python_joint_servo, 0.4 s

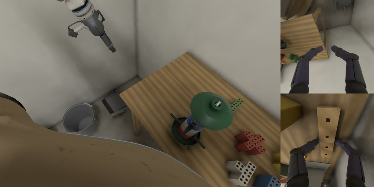R joints 85 46 -126 51 -63 10 128, 381 -581 20, -11 -21 -97, 88 -47 0, 46, tips 0 -32 145, 0 30 146. L joints 121 55 -116 114 -63 9 20, 424 300 232, 26 -21 -94, 64 77 0, 21, tips 0 19 146, 0 -19 146. Torso joints 559. Base. Head 23 60. Camera 80 26 591, 46 20 -87, 39 -92 0
right.servo_j([1.479, 0.807, -2.198, 0.891, -1.108, 0.167, 2.238])
right.gripper.move(0.046)
right.move_thumb(0.000, -0.032, 0.145)
right.move_index(0.000, 0.030, 0.146)
left.servo_j([2.107, 0.958, -2.022, 1.982, -1.106, 0.151, 0.346])
left.gripper.move(0.021)
left.move_thumb(0.000, 0.019, 0.146)
left.move_index(0.000, -0.019, 0.146)
torso.move(0.559)
base.move(0.000, 0.000, 0.000)
head.move(0.406, 1.048)

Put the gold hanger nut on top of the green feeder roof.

right.servo_j([1.516, 0.819, -2.190, 0.925, -1.142, 0.153, 2.242])
right.gripper.move(0.048)
right.move_thumb(0.000, -0.032, 0.146)
right.move_index(0.000, 0.033, 0.146)
